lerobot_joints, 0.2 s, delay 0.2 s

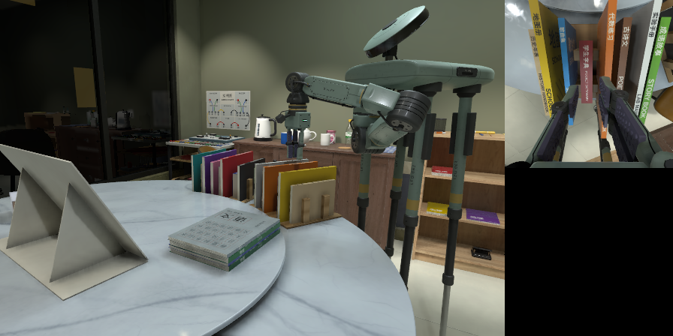R joints -66 107 62 125 59 101 -68, 560 -10 194, 0 0 -100, 4 -100 0, 29. Torso joints 599. Base. Camera 1194 934 379, -43 -88 -21, -90 44 1
{"j1.pos": -66.2, "j2.pos": 107.2, "j3.pos": 62.3, "j4.pos": 124.8, "j5.pos": 59.3, "j6.pos": 101.4, "j7.pos": -68.4, "grip.pos": 24, "t1.pos": 598.8, "forward.pos": 0.0, "left.pos": 0.0, "turn_left.pos": 0.0}

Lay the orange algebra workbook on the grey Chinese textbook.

{"j1.pos": -66.2, "j2.pos": 107.1, "j3.pos": 62.3, "j4.pos": 124.8, "j5.pos": 59.3, "j6.pos": 101.4, "j7.pos": -68.4, "grip.pos": 24, "t1.pos": 598.8, "forward.pos": -0.5, "left.pos": -25.8, "turn_left.pos": 0.4}
